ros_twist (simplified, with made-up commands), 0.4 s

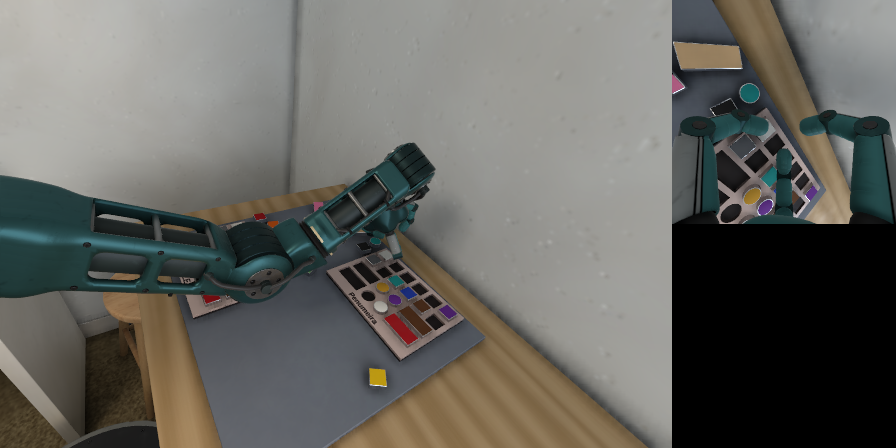R 714 53 66, 55 4 -83, 49 -83 28, 40, tips 0 -28 136, 24 14 136, -25 14 137. Base. Camera 283 -324 476, 47 66 -58, 86 -50 12

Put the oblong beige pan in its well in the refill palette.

twist: {linear: {x: -0.001, y: -0.001, z: 0.095}, angular: {x: 0.00, y: 0.00, z: 0.00}}
gripper: {position: 0.040}
thumb: {thumb_x: 0.000, thumb_y: 0.000, thumb_z: 0.000}
index: {index_x: 0.000, index_y: 0.000, index_z: 0.000}
middle: {middle_x: 0.000, middle_y: 0.000, middle_z: 0.000}
cmd_vel: {linear: {x: 0.000, y: 0.000}, angular: {z: 0.000}}
